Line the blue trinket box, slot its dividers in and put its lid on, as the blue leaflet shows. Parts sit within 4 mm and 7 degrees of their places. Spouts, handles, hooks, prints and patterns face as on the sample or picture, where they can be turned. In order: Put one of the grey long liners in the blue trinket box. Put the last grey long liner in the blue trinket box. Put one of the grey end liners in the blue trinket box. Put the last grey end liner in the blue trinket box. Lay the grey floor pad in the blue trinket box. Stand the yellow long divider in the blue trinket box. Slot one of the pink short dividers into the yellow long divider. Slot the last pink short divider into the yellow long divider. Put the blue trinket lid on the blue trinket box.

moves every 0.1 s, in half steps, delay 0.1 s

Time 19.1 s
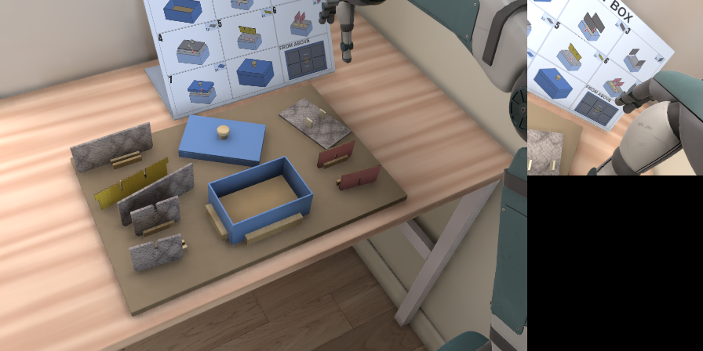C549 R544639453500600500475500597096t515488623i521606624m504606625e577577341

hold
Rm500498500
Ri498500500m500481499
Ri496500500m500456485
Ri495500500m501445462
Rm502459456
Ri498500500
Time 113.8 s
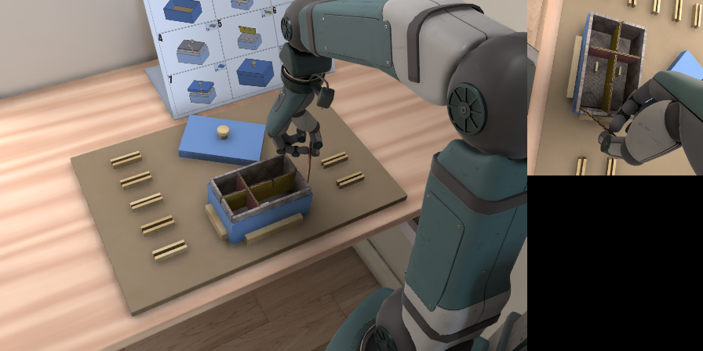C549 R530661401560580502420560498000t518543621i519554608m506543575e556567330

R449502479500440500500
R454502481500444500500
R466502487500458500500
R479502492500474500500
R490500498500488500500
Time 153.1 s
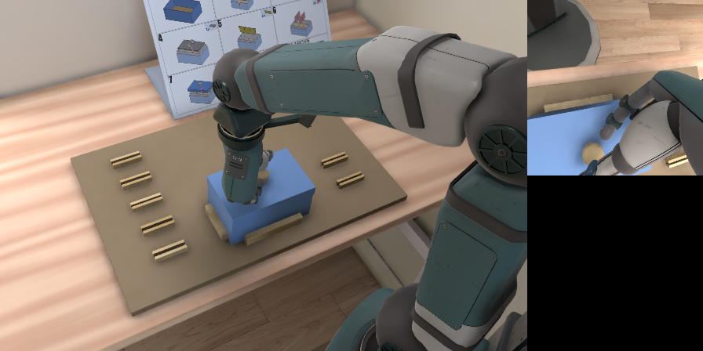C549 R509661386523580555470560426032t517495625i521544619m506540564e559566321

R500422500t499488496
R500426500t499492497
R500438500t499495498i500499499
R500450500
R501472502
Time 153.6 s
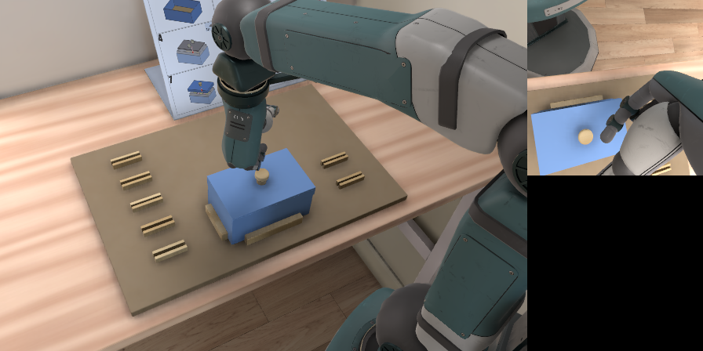C549 R510643386523580555470560426043t516482621i520541616m506540564e563566317

Rt500499500
hold
hold
hold
hold
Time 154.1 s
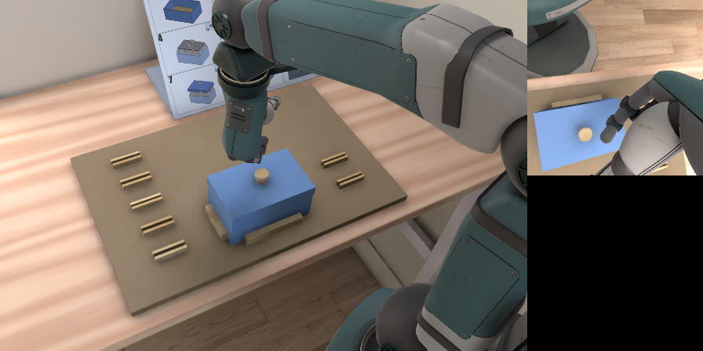C549 R510642386523580555470560426044t516481621i520541616m506540564e563566317

hold
hold
hold
hold
hold
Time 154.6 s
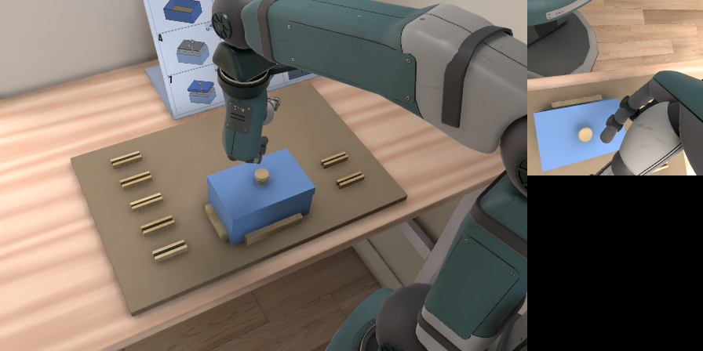C549 R510642386523580555470560426044t516481621i520541616m506540564e563566317

done
